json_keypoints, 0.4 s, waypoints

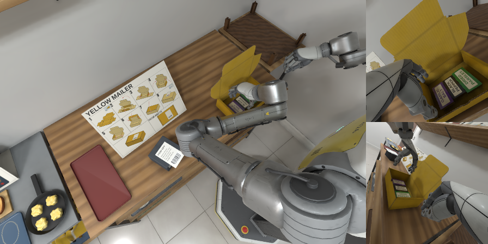R 436 -371 151, 21 22 -95, 64 70 31, 0, tips 18 47 134, 25 59 136, 7 55 135, -12 55 131. L 456 -84 133, 0 0 -100, -100 -2 0, 79, tips 11 -2 134, 25 -102 136, 7 -92 135, -11 -97 132. Base. Camera 213 404 916, 37 -22 -90, -59 -80 -5
{"right": {"points": [411.0, -397.9, 265.0, 430.0, -378.1, 147.7, 442.8, -364.1, 153.9], "thumb": [17.9, 47.2, 134.4], "index": [24.9, 58.7, 135.6], "middle": [6.5, 54.8, 135.3], "ring": [-11.6, 55.4, 131.3]}, "left": {"points": [455.6, -83.0, 252.5, 406.1, -84.6, 132.6, 505.1, -82.5, 132.5], "thumb": [10.6, -1.7, 133.8], "index": [24.6, -101.6, 135.6], "middle": [6.9, -92.2, 135.3], "ring": [-11.3, -97.1, 131.6]}, "base": [0.0, 0.0, 0.000]}

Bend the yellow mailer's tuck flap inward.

{"right": {"points": [411.3, -398.2, 264.7, 430.3, -378.5, 147.4, 443.2, -364.4, 153.6], "thumb": [17.9, 50.6, 133.2], "index": [24.8, 55.6, 134.7], "middle": [6.5, 53.2, 134.5], "ring": [-11.6, 55.7, 131.9]}, "left": {"points": [456.4, -83.8, 252.4, 413.9, -84.9, 132.5, 498.5, -83.1, 132.3], "thumb": [12.1, -9.8, 133.8], "index": [24.6, -95.0, 135.6], "middle": [6.8, -84.2, 135.3], "ring": [-11.3, -90.2, 131.6]}, "base": [0.1, 0.0, 0.000]}
